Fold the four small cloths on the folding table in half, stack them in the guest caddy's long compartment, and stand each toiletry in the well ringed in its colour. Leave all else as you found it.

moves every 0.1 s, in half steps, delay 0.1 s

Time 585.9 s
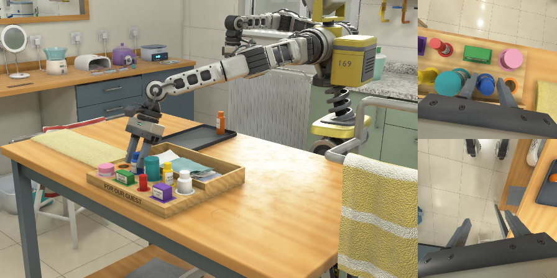C517 R524590761500600499471499404075e581536806 L447618577471592472431500572043e531550605

L532442531e549502474
L538446538e548502478
L541462552e545500481
L542478564e539502484
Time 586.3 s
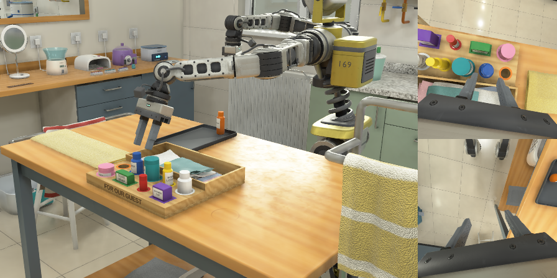C517 R524590761500600500471499404075e581536806 L454606583471592472431500572043e542550599

L541490574
L540498581
L541502583
L541504585502504500500
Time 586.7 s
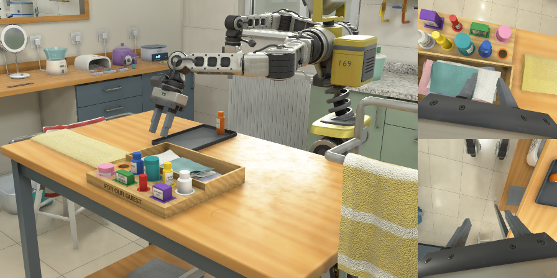C517 R524590761500600500471499404075e581536806 L462603597471591472431500572043e549549596

L542504587502508500500e508504500
L542502589500510498500e500504500
L540502589500510498500e494500501
L541502591500512500500e490500502
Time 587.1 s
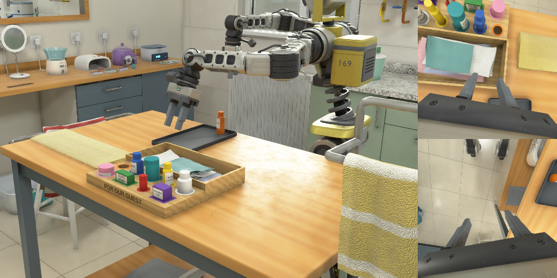C517 R524590761500600500471499404075e581536806 L471603616469591473434500575043e551550596

L543502590502512500500
L543502590502510500500
L540502589500510500500
L540502589500510500500
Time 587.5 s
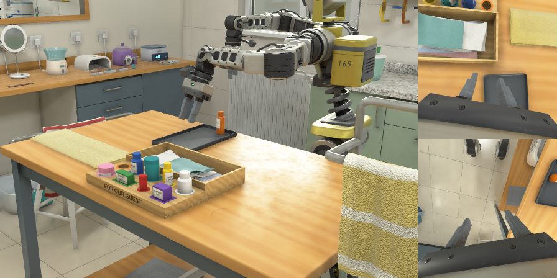C517 R524590761500600500471499404075e581536806 L482603638467591476441499581043e547549597

L542502589500510498500
L542502589500512498503
L540502589500512500500
L539502585502510500500
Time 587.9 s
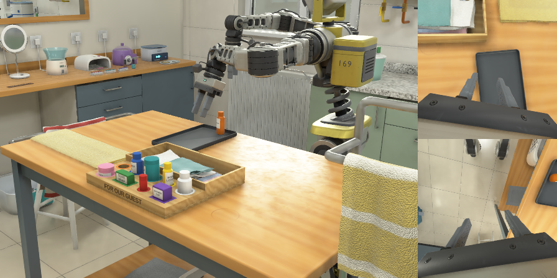C517 R524590761500600500471500404075e581536806 L491604658465591479448500586046e536549603

L539502583502510500500
Re500500500 L539502583500510500500e428498567
L538504579500508500500
L534508574500504500500
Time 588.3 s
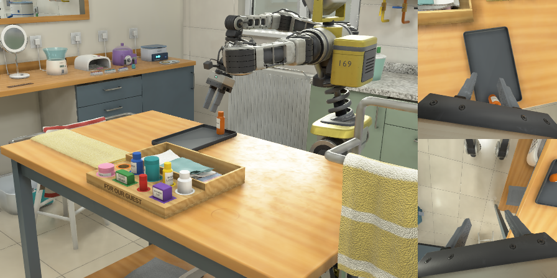C517 R524590761500600500471500404075e581536806 L500604677463591482455500589046e520549615

L530528563
L522548548
L512562526
L504564507
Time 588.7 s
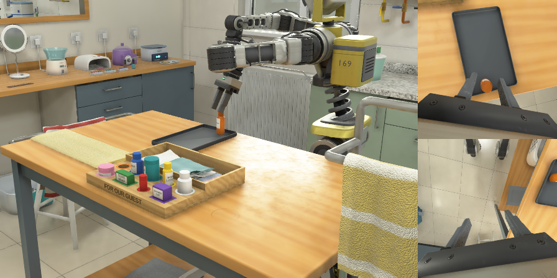C517 R524590761500600500471499404075e581536806 L507610691463591482457500590046e508552632

L500550500
L500530500
L500514500
L500506500
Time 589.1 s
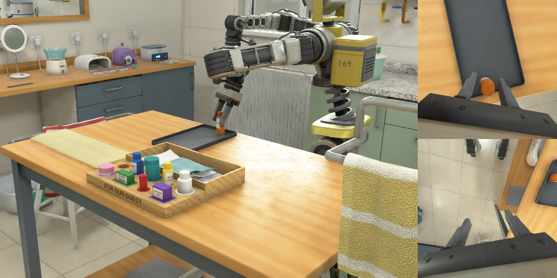C517 R524590761500600500471499404075e581536806 L508620692463591482457500590046e507556634

hold
hold
L500500500
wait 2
L500500500500500500497
hold
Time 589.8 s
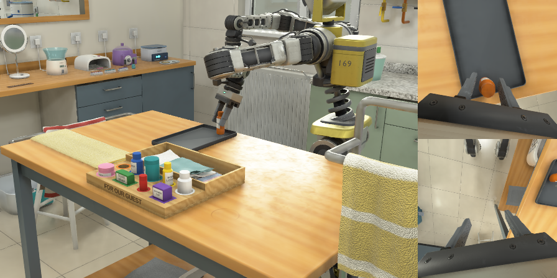C517 R524590761500600499471499404075e581536806 L507622692463591482457500590046e507557634

L500500500500500500497
hold
L500500500500500500497
hold
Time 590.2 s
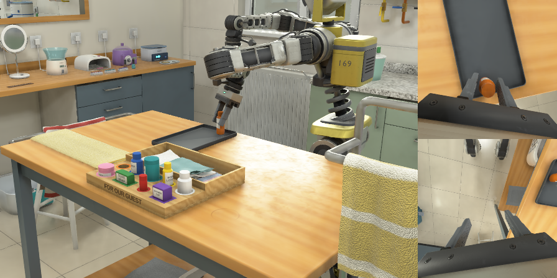C517 R524590761500600499471499404075e581536806 L507622692463591482457500590040e507557634

L500500500500500500497
hold
L500500500500500500497
hold
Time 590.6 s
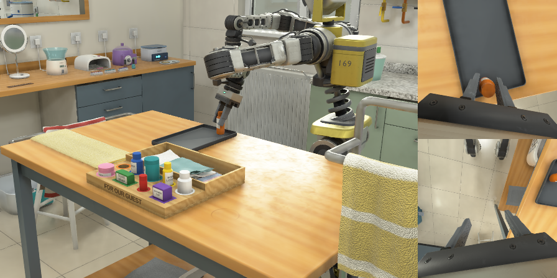C517 R524590761500600499471499404075e581536806 L507622692463591482457500590034e507557634

L500500500500500500497
hold
L500500500500500500497
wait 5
L500496500
L500488500
L500468500
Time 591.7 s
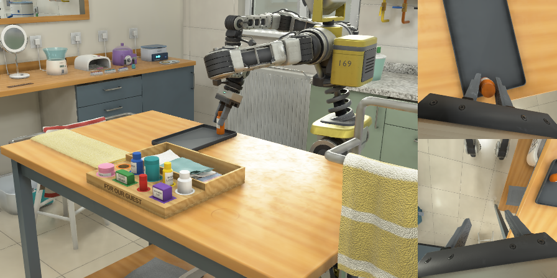C517 R524590761500600499471499404075e581536806 L507621692463591482457500590030e507557634

L500448500
L497436497e502468491
L493438489
L483450473
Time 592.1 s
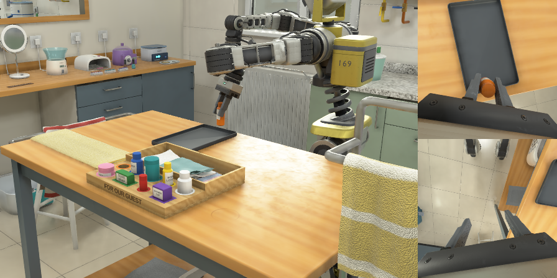C517 R524590761500600499471499404075e581536806 L507611692463591483457499590030e508552633

L470464454500498500500
L461482442500496500500
L456496439500494500500
L456500437500494500500
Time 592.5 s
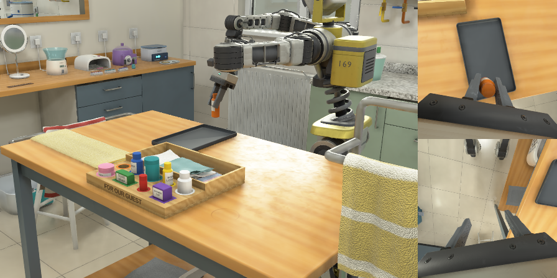C517 R524590761500600499471499404075e581536806 L502603685463591482456499590030e515549621

L455500433498494500500
L452500431498494500500
L452502431500494500500
L452502431500494502500
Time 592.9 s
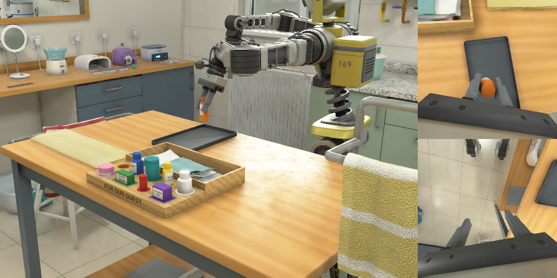C517 R524590761500600499471499404075e581536806 L491603668464591480451500587030e527549609

L452500431500494502500
L452500429500496500500
L452500429500496500500
L452500429498494500500
